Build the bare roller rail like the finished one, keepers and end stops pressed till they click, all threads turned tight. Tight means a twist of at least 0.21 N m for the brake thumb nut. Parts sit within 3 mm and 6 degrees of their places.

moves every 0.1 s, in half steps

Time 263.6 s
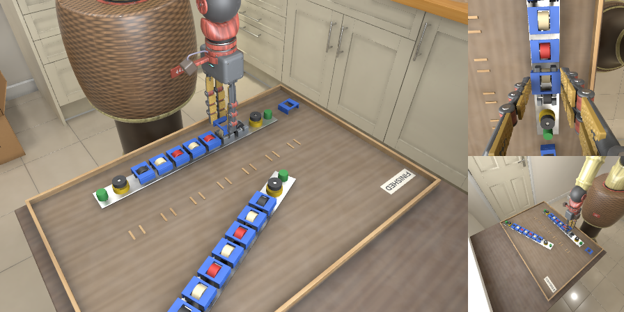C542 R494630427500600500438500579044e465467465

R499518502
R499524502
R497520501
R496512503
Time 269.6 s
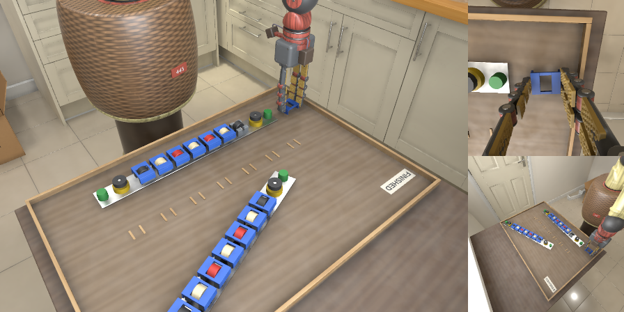C542 R537639459500600500574500567044e493478482

R497498501
hold
hold
R497474501
R495452497501498498500
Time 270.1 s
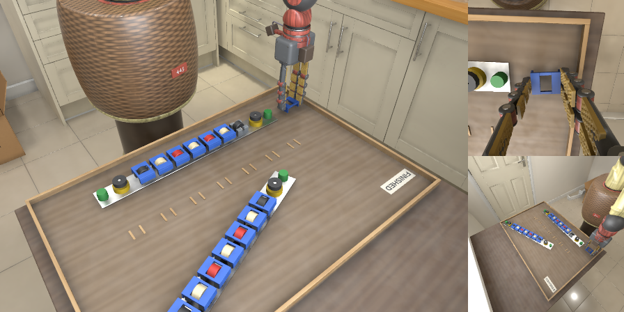C542 R537636460500600500574500568044e492476483

R485450489501482498500
R470462479500462500500
R450476465500440500500
R436484452500422500500
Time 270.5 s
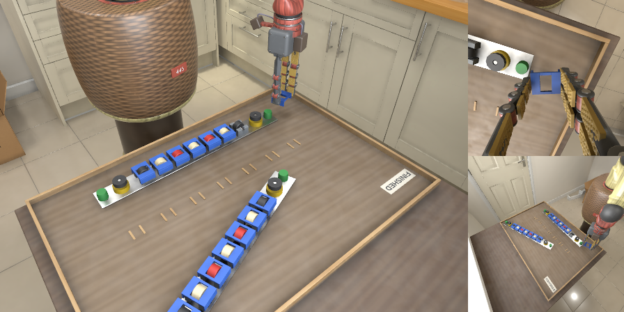C542 R529629454501600500546499589044e485470482

R423490443500410500500
R416492438499402502500
R418496439499402502500
R425500444499408502500
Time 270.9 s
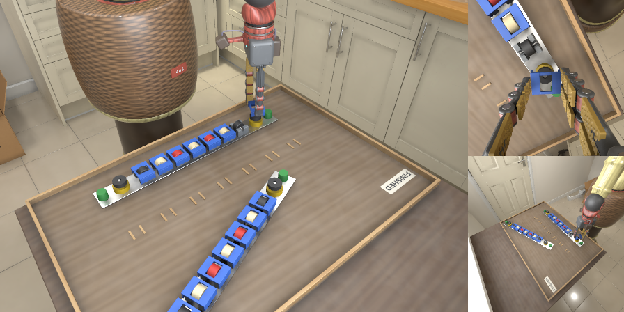C542 R512629441500600501477499597044e476467474

R439502456498422499500
R454504467498438499500
R467502480497458501500
R481500489499476502500
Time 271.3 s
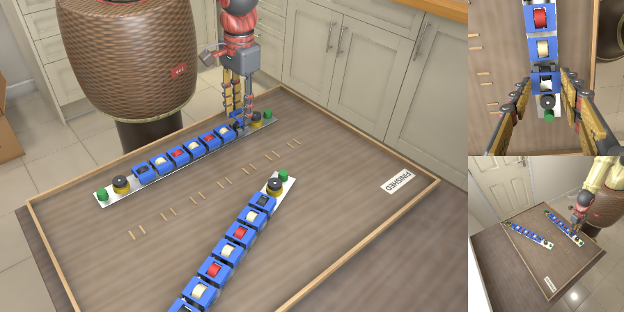C542 R503630434500600500440500580044e471467469

R492498494499488502500
R496498498
hold
hold
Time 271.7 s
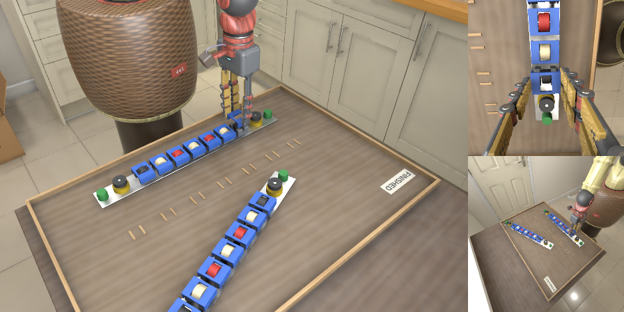C542 R503630434499600500438500578044e470467469

R499502502501502498500
R499508502
R499518502
R499524502
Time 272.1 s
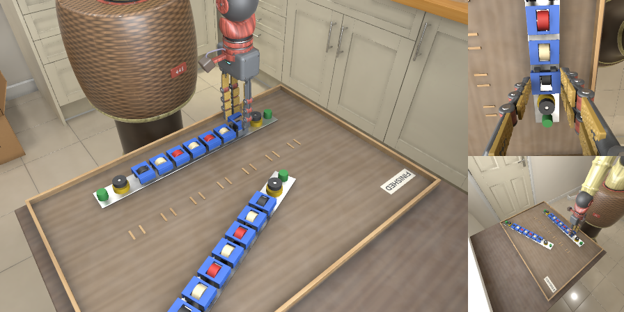C542 R503633434500600501439499579044e471469467

R499520502
R497512501
R497508501
R496510503
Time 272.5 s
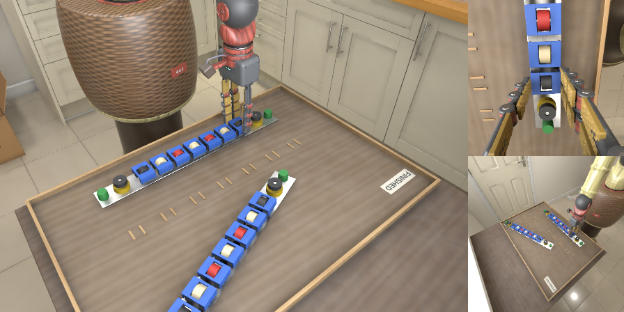C542 R503636434500600500438500579044e473472466

R496514503
R496520503
R496524503
R496528503
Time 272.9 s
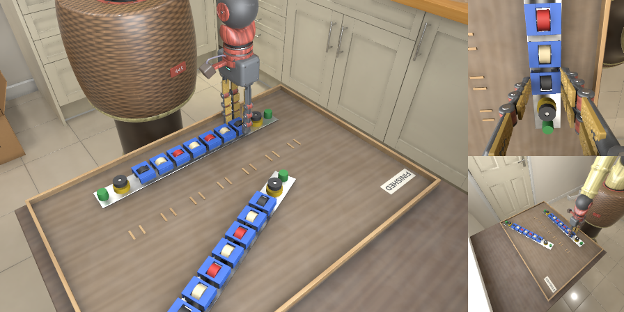C542 R503636434500600499438500579044e473472466

hold
hold
R496516503
R496506503
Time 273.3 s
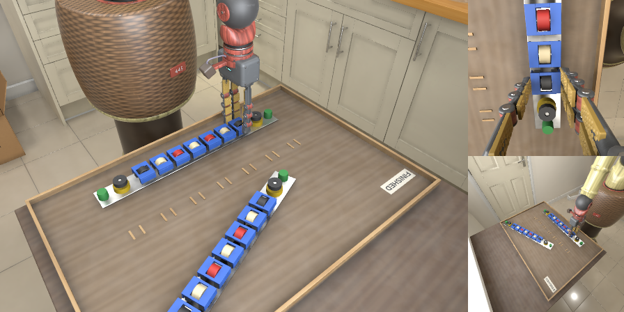C542 R503636434500600500438500579044e473472465

R496498503
R496492503
hold
hold
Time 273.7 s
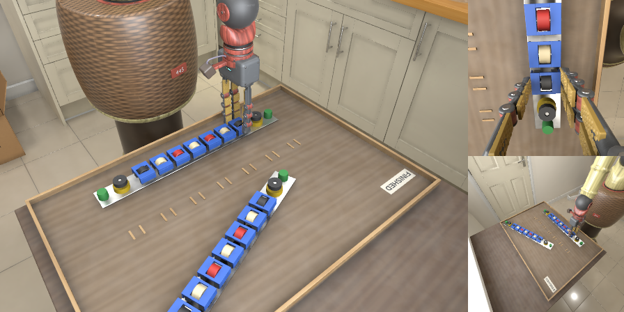C542 R503636434500600500438500579044e473472466

R497492501500502500510
R497492501500502500509
hold
hold
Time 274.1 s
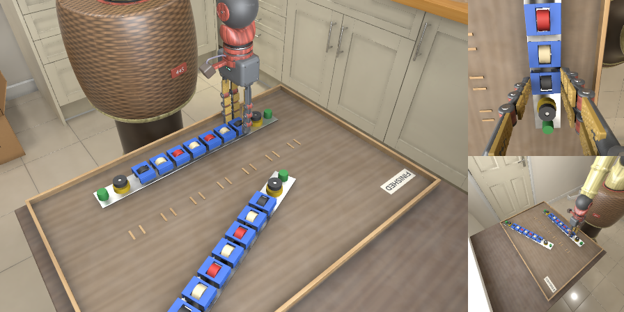C542 R503636434500600500439500579046e473472466

hold
hold
R500488500
R500468500
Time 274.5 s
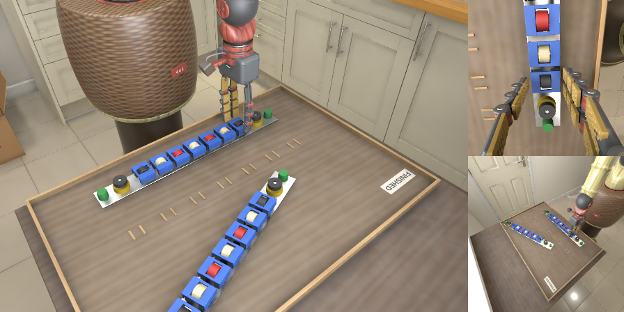C542 R503634434500600500439500579053e472471467

R499446502
R497428501
R497414501500500500540
R497404501502500501540
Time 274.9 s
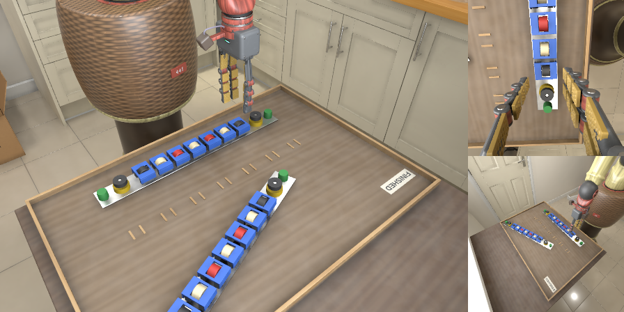C542 R503618434500600499439501579053e466461473

R498402499502500501540
R498410499502500501540
R498426499500500500540
R498444499500500500540
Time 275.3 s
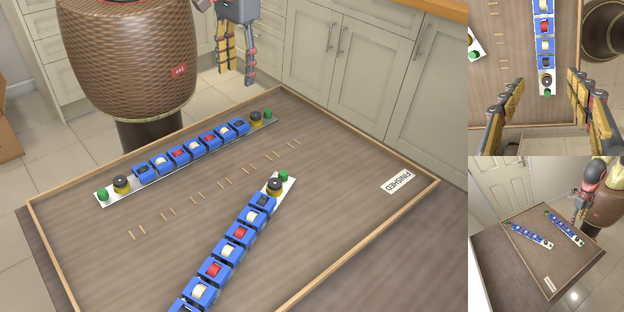C542 R503600434501600499439501579071e458450482

R499462502502500501540
R500478500502500501540
R498490499500500500540
R498494499500500500539
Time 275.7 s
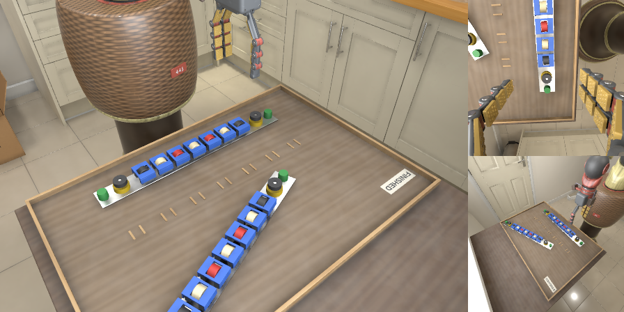C542 R503596434500600500439500579106e456448484

R497496501
hold
hold
hold
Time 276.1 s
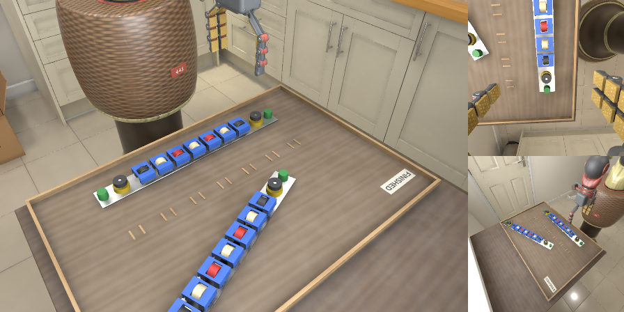C542 R503596434500600500439500579131e456448484

hold
hold
hold
hold
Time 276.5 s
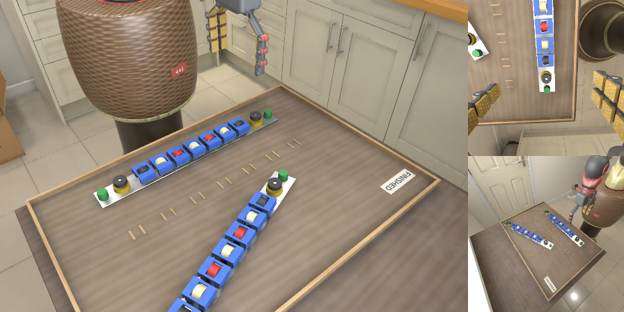C542 R503596434500600500439500579131e456448484

hold
hold
hold
hold
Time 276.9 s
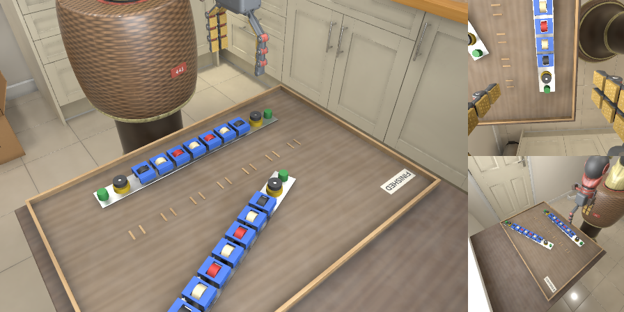C542 R503596434500600500439500579131e456448484

done
